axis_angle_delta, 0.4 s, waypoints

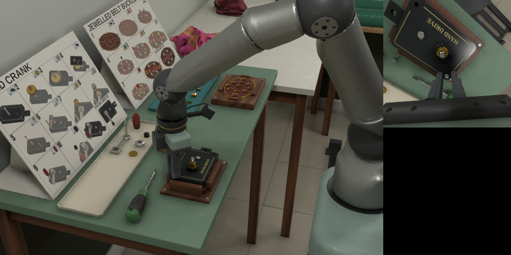R 474 127 57, 0 0 -100, -68 74 0, 16. Camera 129 976 729, 28 -81 -52, -95 -32 -1

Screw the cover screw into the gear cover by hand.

position: -0.1 0.0 -0.2; rotation: -0.01 0.02 1.00 24.7
